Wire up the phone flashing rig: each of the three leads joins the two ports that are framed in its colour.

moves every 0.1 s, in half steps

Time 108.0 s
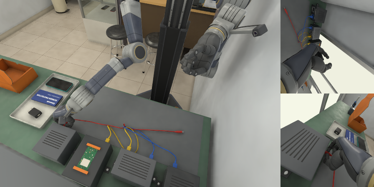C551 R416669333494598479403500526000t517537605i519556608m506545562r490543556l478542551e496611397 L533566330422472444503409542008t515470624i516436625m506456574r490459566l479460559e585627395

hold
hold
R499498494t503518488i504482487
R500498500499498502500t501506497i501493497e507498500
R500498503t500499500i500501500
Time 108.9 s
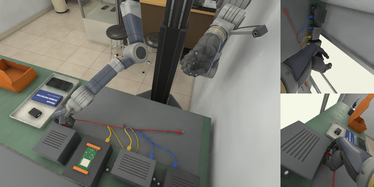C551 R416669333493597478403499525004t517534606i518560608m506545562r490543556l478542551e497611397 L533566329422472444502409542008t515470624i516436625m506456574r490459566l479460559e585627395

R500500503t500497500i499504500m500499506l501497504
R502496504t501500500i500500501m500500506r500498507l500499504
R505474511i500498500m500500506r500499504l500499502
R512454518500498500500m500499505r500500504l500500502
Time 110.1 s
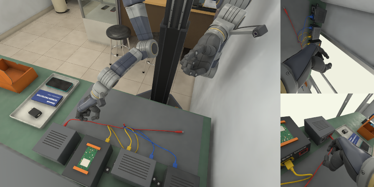C551 R448660336506597475401501483006t518532606i518562608m507543574r490540566l478540559e512621422 L533566329422472444503409542008t515470624i516436625m506456574r490459566l479460559e585627395

R587504498498464496500
R587504498498464496500
R588504496498466496500
R588504496497466498500
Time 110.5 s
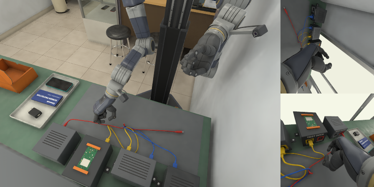C551 R468661335514596476410503458006t518532606i518562608m507543574r490540566l478540559e509625433 L533566330422472444503409542008t515470624i516436625m506456574r490459566l479460559e585627395

R588504496497464498500
R588504496498464496500
R589504494498464496500e496504517
R588502496497464498500
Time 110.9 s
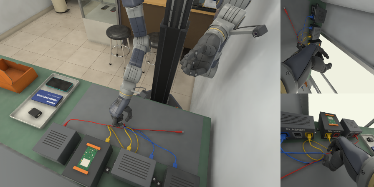C551 R488662334522595479425503434006t518532606i518562608m507543574r490540566l478540559e506627440 L533566330422472444503409542008t515470624i516436625m506456574r490459566l479460559e585627395

R588502496497466498500
R588504496498466496500
R588504496498464496500
R588504496497464498500
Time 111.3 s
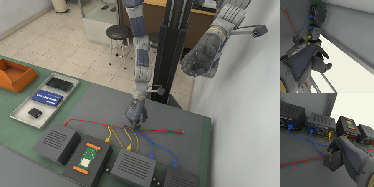C551 R508663333529594484445503417006t518532606i518562608m507543574r490540566l478540559e505627441 L533566330422472444503409542008t515470624i516436625m506456574r490459566l479460559e585627395

R587504495497466498500
R586504496498466496500
R587504495498464496500
R588506496497464498500e526492484
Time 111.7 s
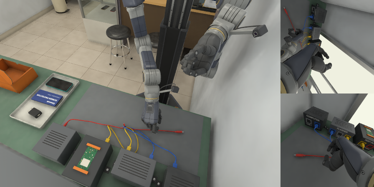C551 R528664332534594491469503405006t518532606i518562608m507543574r490540566l478540559e507627439 L533566330422472444503409542008t515470624i516436625m506456574r490459566l479460559e585627395

R588506496497466498500
R583510497497468498500
R570516498497472498500
R557520499498476496500
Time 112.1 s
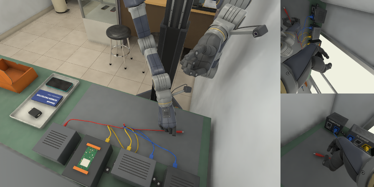C551 R546667331537593498493501400006t518532606i518562608m507543574r490540566l478540559e512625435 L533566329422472444503409542008t515470624i516436625m506456574r490459566l479460559e585627394

R536526501500486497500
R513530502
R502520501
hold
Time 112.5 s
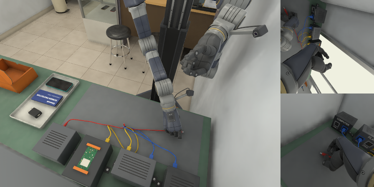C551 R551672331538593500500501400006t518532606i518562608m507543574r490540566l478540559e513624433 L533566329422472444503409542008t515470624i516436625m506456574r490459566l479460559e585627394

hold
R500498503500498500500
hold
hold
